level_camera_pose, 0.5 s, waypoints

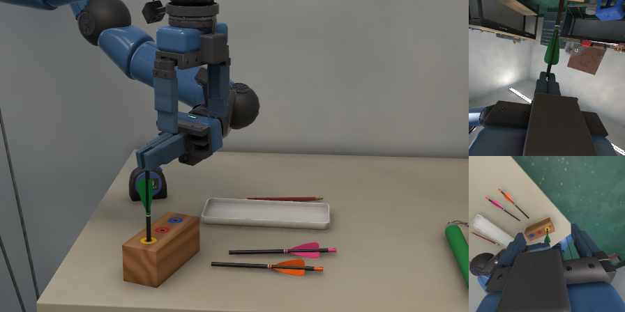R -54 274 1033, 0 100 0, -61 0 -79, 94. L -126 363 1112, -60 17 -78, 79 0 -61, 6. Camera 558, 0 31 95, 100 -1 0
R487569508500600500439500421094 L469591528440517422579500439006

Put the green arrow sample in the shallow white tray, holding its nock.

L469572529442525422579494439000
